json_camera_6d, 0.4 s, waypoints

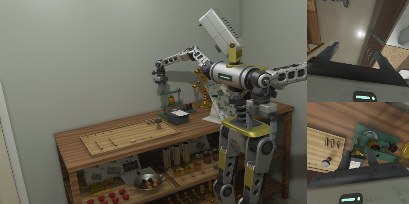R 69 -84 2296, 9 96 28, 57 -28 78, 43. L 418 115 1176, 9 96 28, 42 22 -88, 110. Base. Camera 774, -9 -96 -28
{"right": {"position": [0.069, -0.084, 2.296], "rotation": [-0.820, -0.090, 0.566, 0.566, -0.278, 0.776], "gripper": 0.043}, "left": {"position": [0.418, 0.115, 1.176], "rotation": [0.904, -0.193, 0.381, 0.418, 0.219, -0.882], "gripper": 0.110}, "base": [0.000, 0.000, 0.000]}

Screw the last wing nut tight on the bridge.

{"right": {"position": [0.069, -0.083, 2.296], "rotation": [-0.872, -0.062, 0.486, 0.482, -0.285, 0.828], "gripper": 0.010}, "left": {"position": [0.418, 0.115, 1.176], "rotation": [0.904, -0.193, 0.381, 0.418, 0.219, -0.882], "gripper": 0.110}, "base": [0.000, 0.000, 0.000]}
